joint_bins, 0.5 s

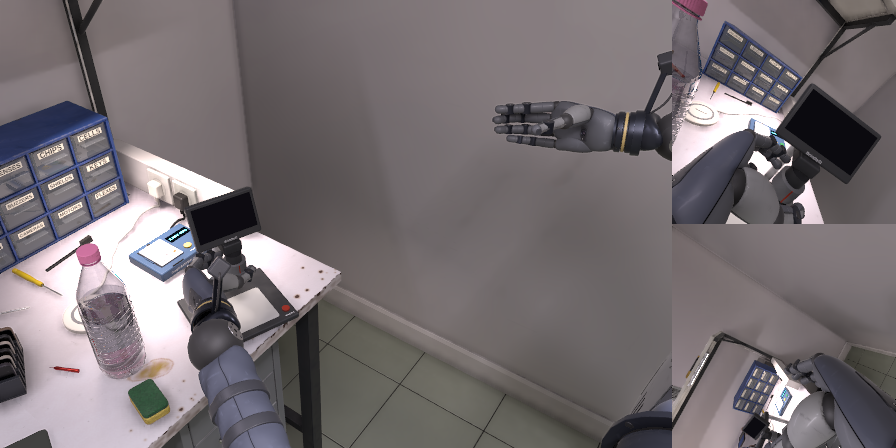R joints -13 42 41 138 -109 54 -83, 451 -323 363, 58 81 1, 79 -57 -23, 96, tips 15 -12 123, 21 106 124, 4 106 125, -13 107 122, -28 104 102. L joints 39 11 -27 66 57 -26 46, 742 31 126, 30 -91 -29, -95 -31 0, 50, tips 15 -15 125, 24 -79 125, 7 -80 125, -10 -40 66, -21 -39 60. Torso joints 574. Camera 107 451 755, 55 -59 -59, -73 -68 0

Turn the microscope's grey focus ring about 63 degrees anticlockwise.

128 128 128 128 128 128 128 255 128 128 128 128 128 128 128 128 128 128 128 128 128 128 128 128 127 128 128 127 128 128 89 128 122 128 128 135 128 128 135 128 128 128 128 128 128 128 128
